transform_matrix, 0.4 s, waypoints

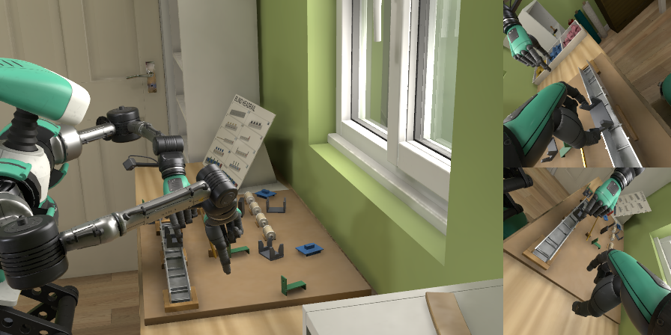R 521 -280 140, 16 0 -99, 1 100 0, 44, tips 15 6 125, 15 87 125, 6 44 74, -10 40 66, -21 39 60. L 445 -27 100, 8 -1 -100, -2 100 -1, 34, tips 15 -12 124, 15 -77 125, 6 -45 63, -10 -43 56, -22 -42 51. Base. Camera 377 -1413 686, 17 94 -30, 98 -19 -4
right matrix: -0.986 0.009 0.164 0.521 0.009 1.000 0.000 -0.280 -0.164 0.002 -0.986 0.140; gripper: 0.044; thumb: 0.015 0.006 0.125; index: 0.015 0.087 0.125; middle: 0.006 0.044 0.074; ring: -0.010 0.040 0.066; little: -0.021 0.039 0.060
left matrix: -0.997 -0.023 0.077 0.445 -0.023 1.000 -0.006 -0.027 -0.077 -0.007 -0.997 0.100; gripper: 0.034; thumb: 0.015 -0.012 0.124; index: 0.015 -0.077 0.125; middle: 0.006 -0.045 0.063; ring: -0.010 -0.043 0.056; little: -0.022 -0.042 0.051
base: 0.000 0.000 0.000

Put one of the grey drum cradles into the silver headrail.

right matrix: -0.986 0.009 0.164 0.521 0.009 1.000 0.000 -0.280 -0.164 0.001 -0.986 0.140; thumb: 0.015 0.007 0.124; middle: 0.006 0.044 0.075; ring: -0.010 0.040 0.067; little: -0.021 0.039 0.059
left matrix: -0.998 -0.006 0.070 0.442 -0.006 1.000 -0.006 -0.028 -0.070 -0.007 -0.998 0.093; gripper: 0.018; thumb: 0.016 -0.034 0.121; index: 0.017 -0.057 0.121; little: -0.021 -0.041 0.052
